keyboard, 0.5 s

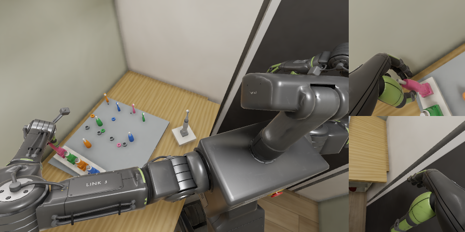R 459 497 536, 0 100 1, -57 0 82, 96, tips 15 -12 123, 21 106 124, 4 106 125, -13 107 122, -28 104 102. L -484 691 340, 0 100 -1, 91 0 -41, 30, tips 15 -24 125, 24 -69 125, 6 -69 125, -10 -40 66, -22 -39 59. Base. Camera 848, 4 81 58, 100 -5 0

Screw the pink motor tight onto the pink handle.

R> a1 L> a3 s1 q39
